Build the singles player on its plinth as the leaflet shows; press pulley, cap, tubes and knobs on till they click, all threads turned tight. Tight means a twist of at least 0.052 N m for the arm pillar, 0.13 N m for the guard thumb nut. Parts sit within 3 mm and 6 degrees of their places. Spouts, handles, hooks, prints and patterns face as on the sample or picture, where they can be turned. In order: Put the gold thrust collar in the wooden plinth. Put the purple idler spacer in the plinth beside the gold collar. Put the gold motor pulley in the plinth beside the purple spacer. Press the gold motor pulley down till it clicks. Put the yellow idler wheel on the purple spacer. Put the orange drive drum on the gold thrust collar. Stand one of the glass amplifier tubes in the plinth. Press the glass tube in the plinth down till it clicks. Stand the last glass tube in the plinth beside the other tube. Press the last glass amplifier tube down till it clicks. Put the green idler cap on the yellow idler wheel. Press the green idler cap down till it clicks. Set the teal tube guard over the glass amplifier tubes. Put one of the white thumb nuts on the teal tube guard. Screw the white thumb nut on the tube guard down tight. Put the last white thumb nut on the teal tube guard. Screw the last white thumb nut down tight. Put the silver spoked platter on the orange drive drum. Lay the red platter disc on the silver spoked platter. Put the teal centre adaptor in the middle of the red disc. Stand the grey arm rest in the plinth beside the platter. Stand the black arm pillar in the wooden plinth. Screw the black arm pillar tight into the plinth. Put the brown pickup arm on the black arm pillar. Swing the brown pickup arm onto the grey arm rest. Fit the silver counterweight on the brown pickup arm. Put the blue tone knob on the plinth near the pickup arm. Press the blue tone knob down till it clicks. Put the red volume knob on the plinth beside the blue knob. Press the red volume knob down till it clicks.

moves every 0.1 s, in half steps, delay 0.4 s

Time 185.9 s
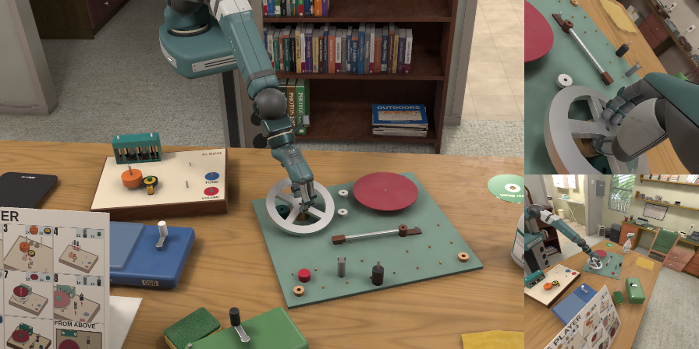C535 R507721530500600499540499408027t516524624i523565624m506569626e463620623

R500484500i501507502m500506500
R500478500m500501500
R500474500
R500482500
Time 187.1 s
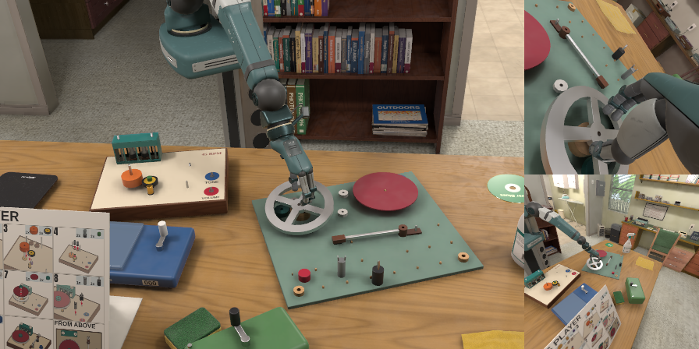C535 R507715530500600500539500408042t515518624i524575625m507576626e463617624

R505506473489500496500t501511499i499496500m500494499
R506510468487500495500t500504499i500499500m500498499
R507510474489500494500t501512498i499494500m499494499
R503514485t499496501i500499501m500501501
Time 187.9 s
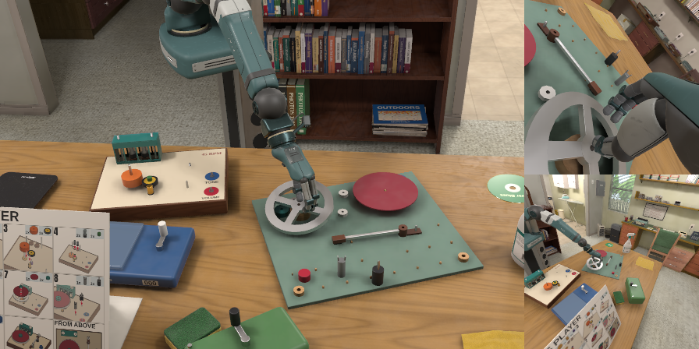C535 R509718523504600491539490408028t516528623i523571625m506570625e463622622

R502504508t500495500
R500504508
R500504508t501493501
hold
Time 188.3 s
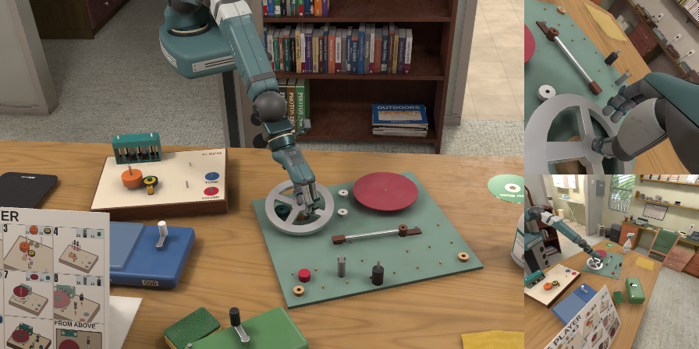C535 R509719523504599490539490408032t515525624i524572625m506572625e463623622

R501506506t501492501
Rt502491501
Rt502490501
R499506504t502489502
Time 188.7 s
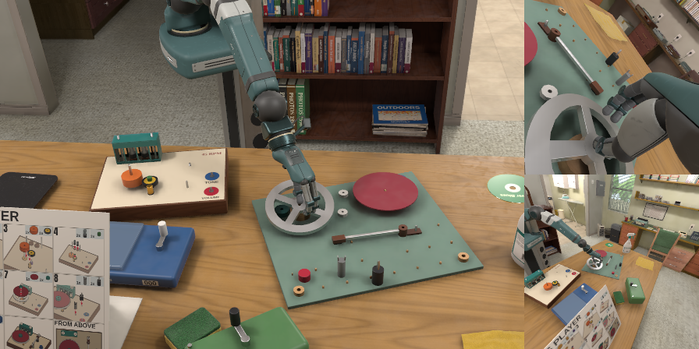C535 R509719524504599490539489408032t514525623i524572625m506572625e463622622

Rt501489502
Rt500489502
hold
Rt500489501
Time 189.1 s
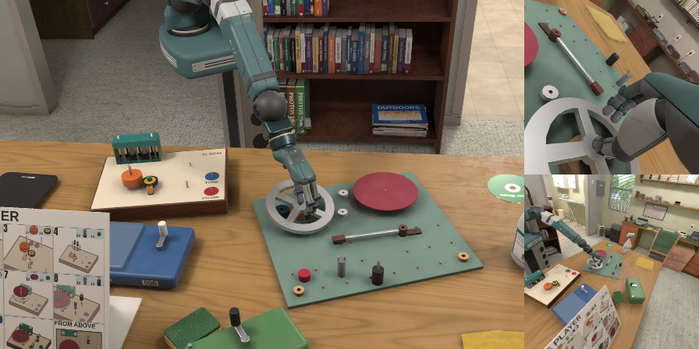C535 R509719524504599490539489408033t515524624i524572625m506572625e463622622

R498500502
R498488502
R500476500
R500464498502500502500t499506499i500498500m500498500
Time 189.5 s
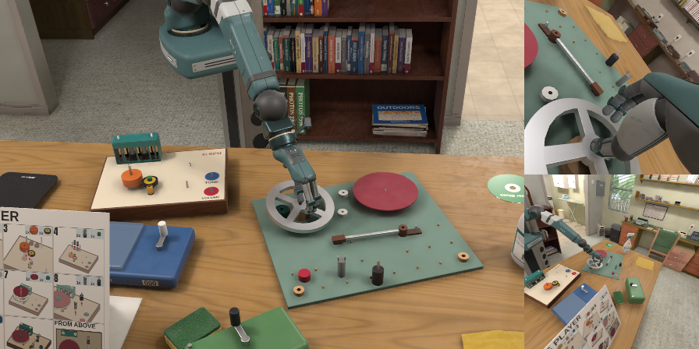C535 R509718524504599490539489408035t516522625i524572625m506572625e463622622

R500456498509500504500t499508499
R500448498511500506500t499508499
R502452498511500504500t500502500
R502464500509500504500t501507499i499497500m500496499
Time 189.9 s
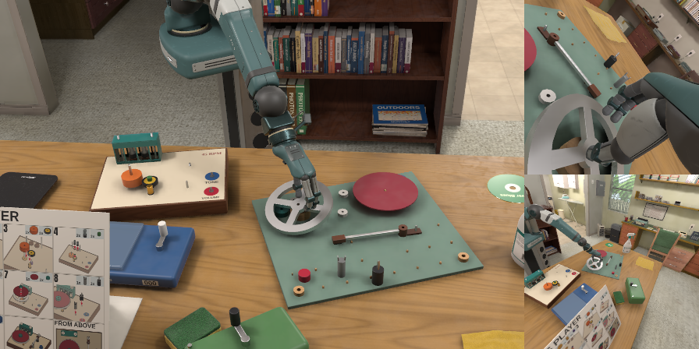C535 R509715524504600491539490408045t516512625i524572625m506572625e463620623

R500482500t500503500i499500500m500499500
Rt501508499i499497500m500497499
Rt499500500i500501500m500502500
Rt500499500
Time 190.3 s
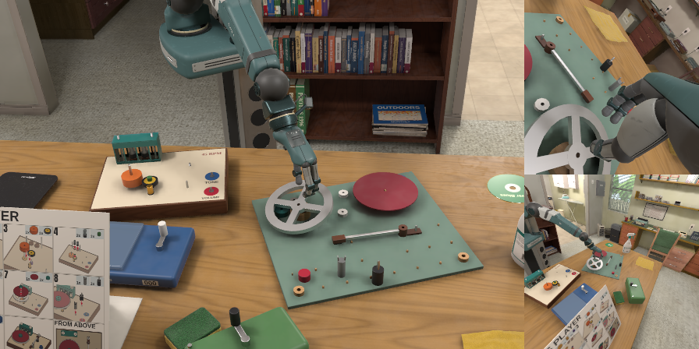C535 R509705524501600499539498408035t515520625i524570625m506570625e462617624

hold
hold
hold
B500500497
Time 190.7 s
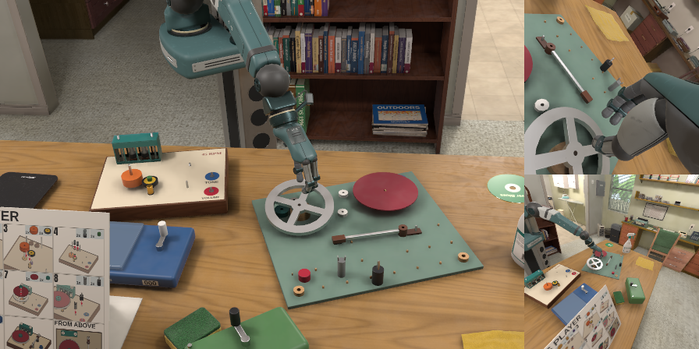C535 R509704524500600500539500408028t515526624i523569625m506569625e462617624

B500500488
B500500476
B500500463
R498500500 B500500452
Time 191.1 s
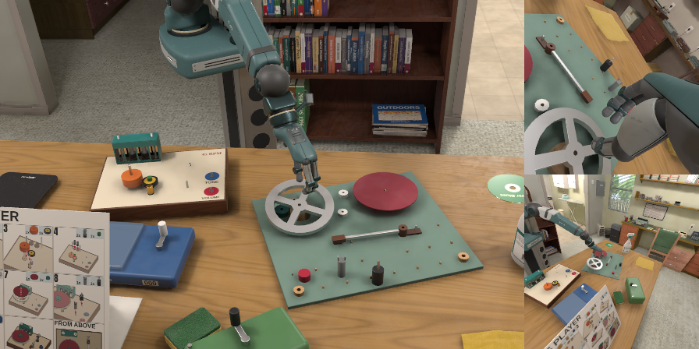C535 R509704524500600500539500408031t515524624i523570625m506570625e462617624

B500500443
R498498500 B500500435
R498498500 B500500429
B500500425
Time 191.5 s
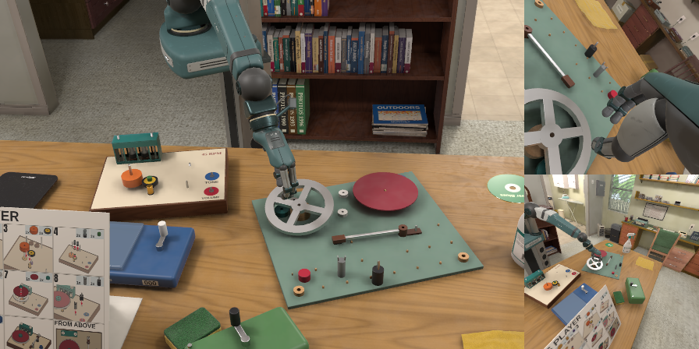C535 R494704519500600500531500405031t515524624i523570625m506570625e457617623

B500500423
B500500423
B500500426
B500500431
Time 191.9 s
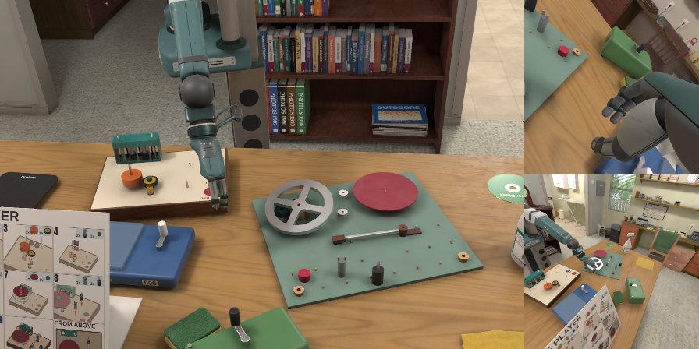C535 R456704513500600500512500401031t515524624i523570625m506570625e442617622

B500500437
B500500446
B500500456
B500500468
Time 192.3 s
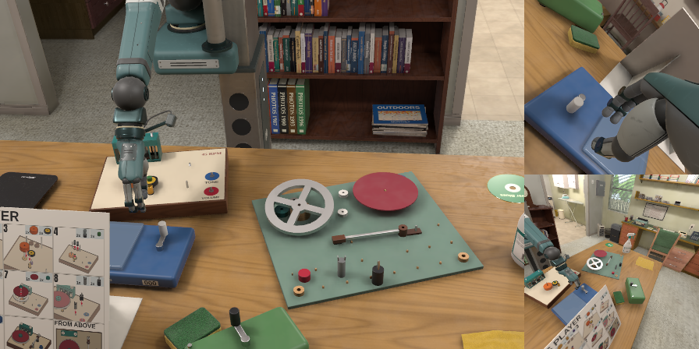C535 R408704516500600500486500401031t515524624i523570625m506570625e420617626

R502500500 B500500480
B499500491
R502500500 B494500499
B484500501
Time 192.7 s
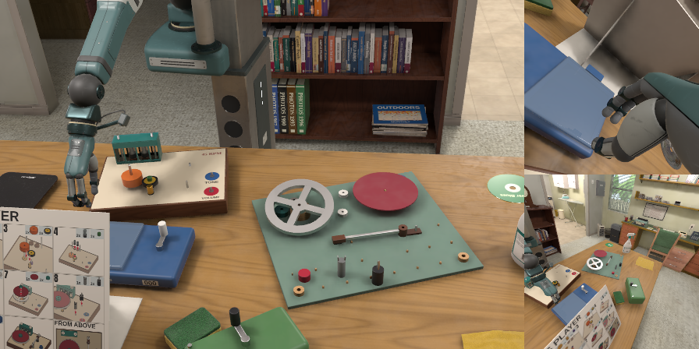C535 R385704523500600500474500403031t515524624i523570625m506570625e411617630

B471500501
B459500501
B450500501
B444500501
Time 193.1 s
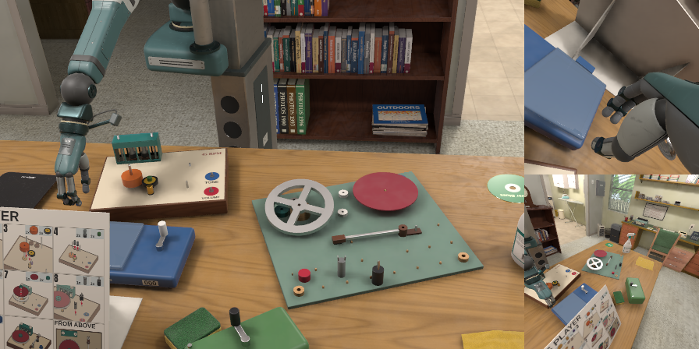C535 R382704524500600500471500404031t515524624i523570625m506570625e409617631

B438500500
B436500500
B435500500
B437500501
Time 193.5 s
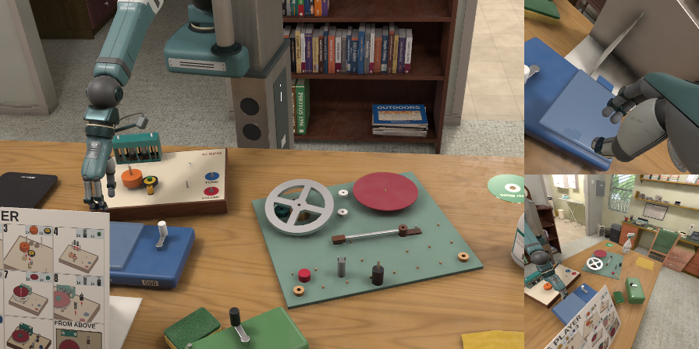C535 R400704517500600500472500404031t515524624i523570625m506570625e425617625

B441500501
B449500501
B457500500
B468500500
